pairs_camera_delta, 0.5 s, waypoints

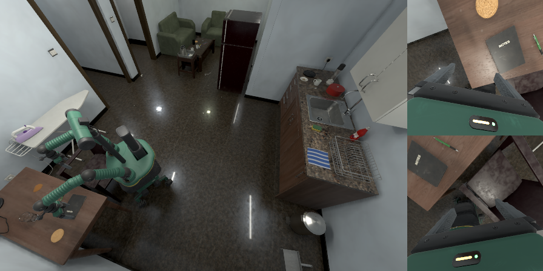R -1276 262 1379, 0 57 82, -67 -61 43, 110. L -1113 628 1215, 0 57 82, -67 -61 43, 110. Base. Camera 2339, 0 -57 -82

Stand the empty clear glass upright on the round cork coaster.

R: position x=-2 y=-2 z=+3 rotation rx=-0.1 ry=+0.1 rz=-0.1 | L: position x=-2 y=-3 z=+1 rotation rx=-0.1 ry=+0.1 rz=-0.1 | base forward=+20 left=+22 turn_left=+2.7
